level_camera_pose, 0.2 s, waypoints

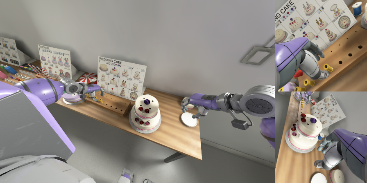R 246 390 215, -1 100 0, -64 -1 77, 30, tips 15 24 125, 23 69 125, 6 70 125, -10 40 66. L -279 521 413, 0 100 0, -52 0 -85, 42, tips 15 -18 125, 24 -75 126, 6 -75 126, -10 -40 66. Base. Head 20 48. Camera 635, 0 74 67, 100 0 0
R562597304499600500436499577030t500500500i500500500m500500500r500500500 L430630353500600500448500415042t500500500i500500500m500500500r500500500 B500500500 E500500

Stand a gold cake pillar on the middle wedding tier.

R562598304499600500436500577029i500499500 L430635353499600500448500415031t500495500i500506500m500506500 E497499
